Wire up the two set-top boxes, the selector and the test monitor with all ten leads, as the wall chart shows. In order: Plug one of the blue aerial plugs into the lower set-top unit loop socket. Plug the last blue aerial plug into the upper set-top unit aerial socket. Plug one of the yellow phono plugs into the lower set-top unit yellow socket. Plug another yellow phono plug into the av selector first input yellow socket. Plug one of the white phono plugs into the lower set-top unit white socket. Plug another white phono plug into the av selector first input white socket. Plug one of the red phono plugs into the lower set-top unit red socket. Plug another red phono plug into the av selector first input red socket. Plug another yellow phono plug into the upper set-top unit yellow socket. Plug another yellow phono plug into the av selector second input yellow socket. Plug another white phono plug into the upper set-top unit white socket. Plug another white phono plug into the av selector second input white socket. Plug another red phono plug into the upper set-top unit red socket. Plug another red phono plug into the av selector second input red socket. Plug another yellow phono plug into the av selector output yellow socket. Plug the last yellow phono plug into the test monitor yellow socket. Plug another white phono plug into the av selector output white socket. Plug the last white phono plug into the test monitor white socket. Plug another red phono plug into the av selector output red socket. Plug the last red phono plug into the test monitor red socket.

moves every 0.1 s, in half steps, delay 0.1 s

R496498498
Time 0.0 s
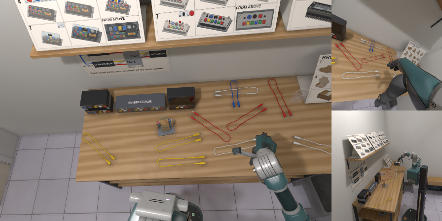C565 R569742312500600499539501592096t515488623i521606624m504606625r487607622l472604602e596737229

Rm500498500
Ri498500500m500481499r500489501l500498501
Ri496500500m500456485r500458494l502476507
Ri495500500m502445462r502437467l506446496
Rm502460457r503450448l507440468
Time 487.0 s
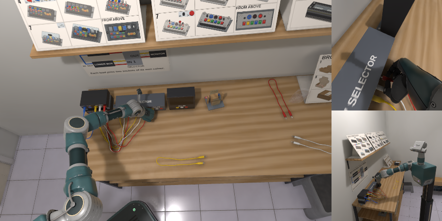C565 R438816390462588527591542492000t512536605i519555608m506545563r490543556l478542551e383716330

R495496515
R495494518m500500499
R493496519t506519488
hold
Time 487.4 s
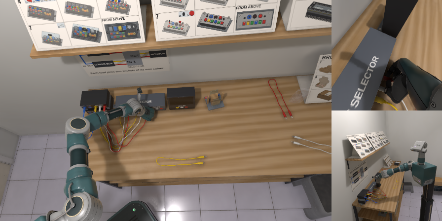C565 R438816390462588527590542492000t510537604i519555608m506545563r490543556l478542551e384718330

R493494517t510519488i505479485
hold
hold
R494496514
hold
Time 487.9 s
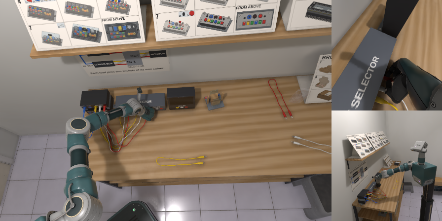C565 R438816391462588527590542492000t510537604i519555608m506545562r490543556l478542551e384718330

R493496517
R493496519
hold
R493496522
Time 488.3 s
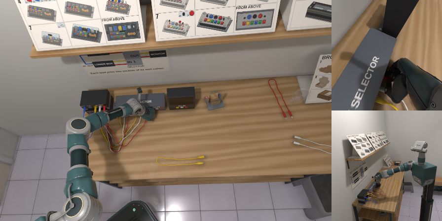C565 R438816391462588527590542492000t510537604i519555608m506545562r490543556l478542551e384718330

hold
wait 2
R493494519
R492492518
R490492519
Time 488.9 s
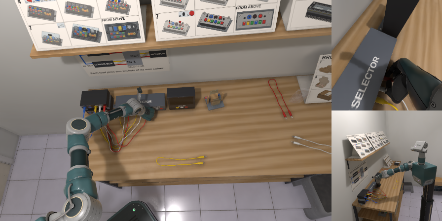C565 R438816391462588527590542492000t510537604i519555608m506545562r490543556l478542551e384718330

R489492521
R487494522
R489496523
R492498524
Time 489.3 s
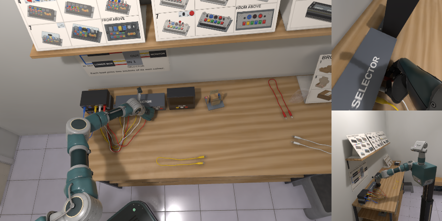C565 R438816391462588527590542492000t510537604i519555608m506545562r490543556l478542551e384718330

R494498524
hold
R497496524
R496494522
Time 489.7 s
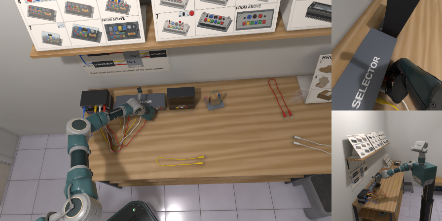C565 R438816391462588527590542492000t509537604i519555608m506545562r490543556l478542551e385719330

R494492524
R493492522
R492494524
hold
hold
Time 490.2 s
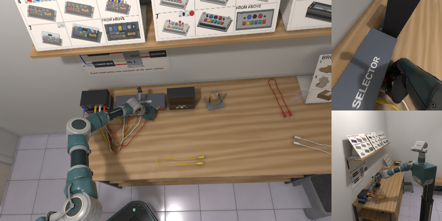C565 R438816391462588527590542492000t509537604i519555608m506545562r490543556l478542551e385719330

R492492521
R492492518
R490492519
R487492522
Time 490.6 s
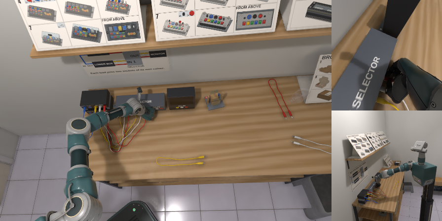C565 R438816391462588527590542492000t509537604i519555608m506545562r490543556l478542551e384718330

R486496523
R487498525
R490500525
R493500525
